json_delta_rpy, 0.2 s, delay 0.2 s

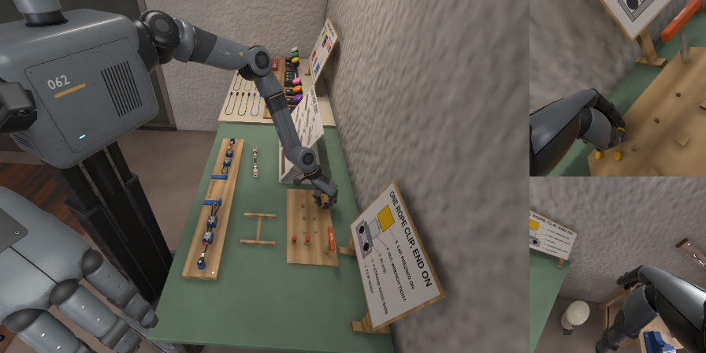R 477 -283 532, 0 0 -100, 100 0 0, 96, tips 17 -13 122, 29 106 123, 6 107 125, -18 107 121. L 566 402 29, 0 1 -100, -99 -16 0, 4, tips 17 -36 124, 24 -57 125, 6 -57 125, -13 -40 59. Base. Camera 671 -299 794, -34 65 -68, 88 47 2

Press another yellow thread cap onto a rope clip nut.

{"left": {"position": {"x": -22.1, "y": -25.1, "z": 7.3}, "grip": 0.00}}
